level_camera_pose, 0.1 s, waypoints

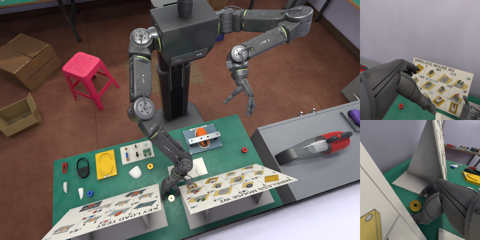R -39 1005 165, 14 87 -47, -96 0 -28, 31, tips 12 9 104, 13 69 105, 5 37 63, -8 34 55, -18 33 50. L 224 658 436, -42 66 -62, -81 5 59, 81, tips 13 10 103, 18 -89 104, 3 -89 105, -11 -90 102, -24 -88 86. Base. Camera 1028, 0 87 50, 100 0 0
R490751291514587453404500472031t500500500i500500500m500500500r500500500l500500500 L556664359458566438419505559081t500500500i500500500m500500500r500500500l500500500 B500500500

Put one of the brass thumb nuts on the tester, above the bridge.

R491753290514587452404500472031r500500501l500500499
